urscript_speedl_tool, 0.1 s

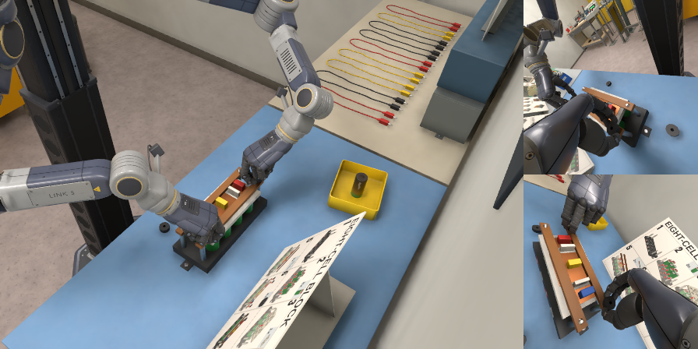R -91 775 537, 0 100 1, 100 0 2, 17, tips 14 31 124, 24 61 125, 6 64 125, -10 42 56, -22 41 51. L 32 774 718, 1 100 0, 93 -1 38, 17, tips 15 -30 124, 24 -62 125, 5 -63 125, -10 -43 56, -22 -42 51. Base. Camera 889, 4 73 68, 100 -5 0

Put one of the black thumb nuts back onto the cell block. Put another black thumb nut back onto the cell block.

speedl(in_tool([0.006, -0.001, 0.006, 0.01, 0.00, 2.08]), a=5) # right
rq_move(249) # right
set_thumb([0.000, 0.000, 0.000]) # right
set_index([0.000, 0.000, 0.000]) # right
set_middle([0.000, 0.000, 0.000]) # right
set_ring([0.000, 0.000, 0.000]) # right
set_little([0.000, 0.000, 0.000]) # right
speedl(in_tool([0.005, 0.006, 0.001, 0.01, -0.04, 2.07]), a=5) # left
rq_move(249) # left
set_thumb([0.000, 0.000, 0.000]) # left
set_index([0.000, 0.000, 0.000]) # left
set_middle([0.000, 0.000, 0.000]) # left
set_ring([0.000, 0.000, 0.000]) # left
set_little([0.000, 0.000, 0.000]) # left
set_base([0.000, 0.000, 0.00])
